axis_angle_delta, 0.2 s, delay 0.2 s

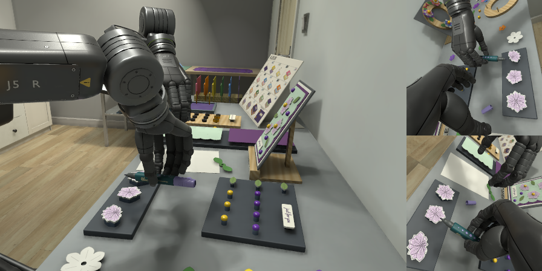R 561 -166 93, 0 1 -100, 22 97 1, 12, tips 16 33 125, 21 60 125, 4 59 125, -12 59 122, -28 56 109. L 543 -22 153, -2 -1 -100, -44 90 0, 79, tips 15 1 124, 21 -94 125, 4 -94 125, -12 -95 122, -27 -92 108. Base. Camera 664 -625 325, -5 95 -32, 100 6 3

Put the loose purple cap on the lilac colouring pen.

right position: 0.0 0.0 0.0; gripper: 0.0; thumb: 0.0 0.5 -0.1; index: 0.0 -0.2 -0.1; middle: 0.0 -0.1 -0.1; ring: 0.0 0.0 0.0; little: 0.0 0.1 0.0
left position: 0.7 0.0 -1.1; gripper: 5.3; thumb: 0.0 -1.4 0.0; index: 0.0 1.5 0.0; middle: 0.0 1.5 0.0; ring: 0.0 1.5 0.0; little: 0.0 1.2 0.1
base: 0.0 0.0 0.0
